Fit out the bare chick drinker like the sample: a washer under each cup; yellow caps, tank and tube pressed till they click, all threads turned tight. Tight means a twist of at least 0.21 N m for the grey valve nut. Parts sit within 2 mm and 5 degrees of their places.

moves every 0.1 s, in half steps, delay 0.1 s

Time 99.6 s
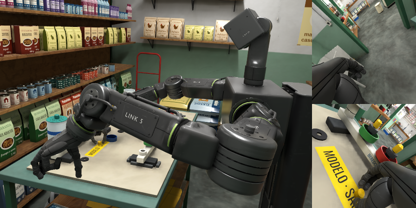C516 R434641565500600500401500488021t513523604i520556605m505556605r491534555l482533550e526569574 L445582390500600500600500504069t513502605i520420605m505420605r492467555l482467550e534548352

Rt500503500i500496500m500496500
R504500500500502500500t500503500i500496500m500496500
Rt500504500i500496500m500496500
R504496500t500504500i500496500m500496500
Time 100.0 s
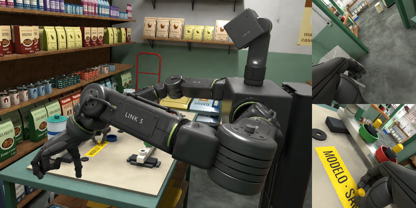C516 R434641565500600500401500489012t513526604i520551605m505551605r491534555l482533550e526568574 L445582390500600500600500504069t513502605i520420605m505420605r492467555l482467550e534548352

R502486501t500499500i500496500m501500500
R504474500m500501500
R519458495500494500500t500506498i499499499m500498499
R539446487500488500500t501512497i499498499m500495498r500500498l500500498
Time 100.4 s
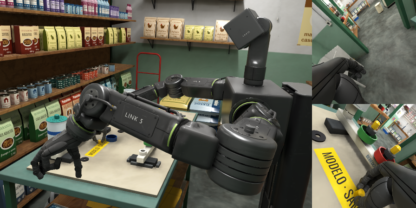C516 R434638565500600500401500488011t513526604i520549605m505551605r491534555l482533550e527566575 L445582390500600500600500504069t513502605i520420605m505420605r492467555l482467550e534548352

R571444478500480500500t501508498i500500499m500497499
R596444468500476500500i500498499m500496499r500500497e570448563
R613450462500472500500t500507498i499496499l501500498e582450566
R621450459498470499500t500508498m499495498r500500498e586456561
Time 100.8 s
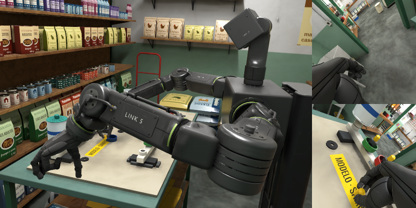C516 R447629560499600501403500477010t513528604i520550605m506551606r492533552l482533548e537558585 L445582390500600500600500504069t513502605i520420605m505420605r492467555l482467550e534548352

R623452460498470499500t500509498i499495499m499494498r500500498l501500498
R623452460499470497500t501511497i499495498m500494497r500500498l500500498
R622452457499470497500m500494497r500500498
R622454457499470497500r500500498l500500498
